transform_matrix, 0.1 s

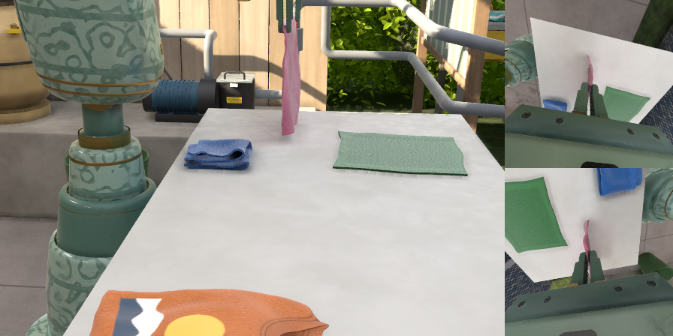R 426 -112 1070, 4 10 -99, -98 21 -2, 7. L 485 112 1066, -2 -10 -99, 97 -22 0, 6. Base. Camera 189 -1631 1269, 10 94 -33, 99 -11 0
right matrix: -0.210 -0.977 0.043 0.426 -0.972 0.213 0.103 -0.112 -0.109 -0.020 -0.994 1.070; gripper: 0.007
left matrix: 0.222 0.975 -0.020 0.485 0.969 -0.223 -0.103 0.112 -0.105 0.003 -0.995 1.066; gripper: 0.006
base: 0.000 0.000 0.000

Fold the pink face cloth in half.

right matrix: -0.212 -0.974 0.074 0.421 -0.971 0.218 0.093 -0.111 -0.107 -0.052 -0.993 1.056; gripper: 0.008
left matrix: 0.216 0.976 0.014 0.479 0.971 -0.214 -0.111 0.114 -0.105 0.038 -0.994 1.053; gripper: 0.008
